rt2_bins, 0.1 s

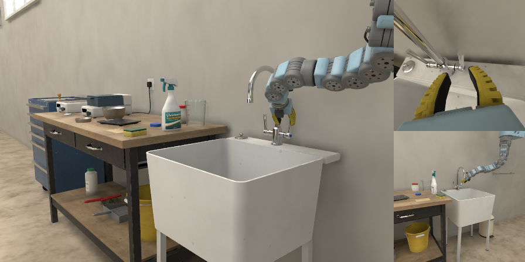R 657 -235 428, 32 -67 -67, -90 -43 0, 43. Base. Camera -279 898 625, 81 -57 -16, -58 -82 -1

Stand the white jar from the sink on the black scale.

0 127 136 122 127 128 141 138 128 128 128
